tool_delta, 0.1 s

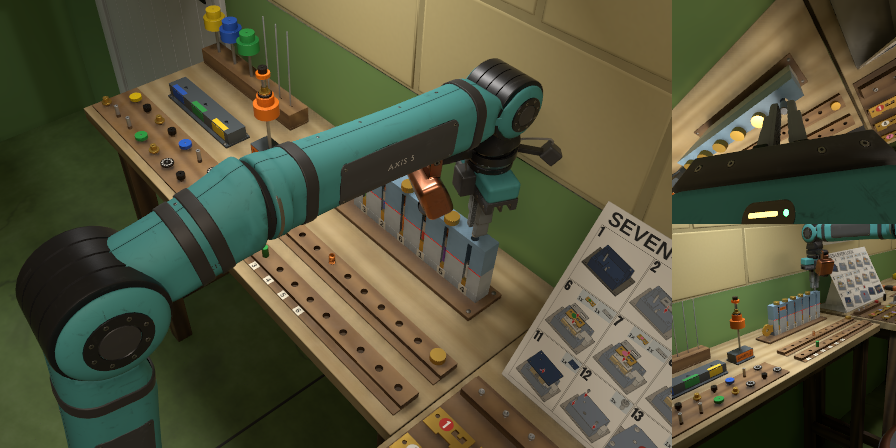R 204 731 749, 0 100 0, 26 0 -97, 11. Camera 885, -1 70 72, 100 1 0

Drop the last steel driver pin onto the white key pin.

R500500502500500500496
